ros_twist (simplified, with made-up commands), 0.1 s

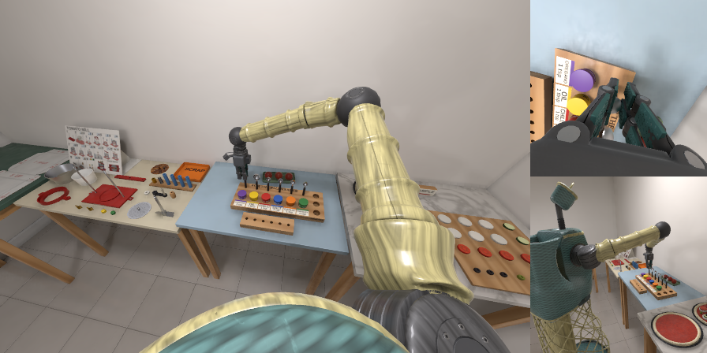R 834 -219 117, 0 0 -100, 82 -57 0, 13. Base. Head -24 41. Camera 127 -35 740, 69 -31 -66, -41 -91 0

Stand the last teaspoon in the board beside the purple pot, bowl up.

twist: {linear: {x: 0.002, y: -0.002, z: 0.061}, angular: {x: 0.00, y: 0.00, z: 0.00}}
gripper: {position: 0.032}
cmd_vel: {linear: {x: 0.000, y: 0.000}, angular: {z: 0.00}}
head: {pan: 0.00, tilt: 0.00}
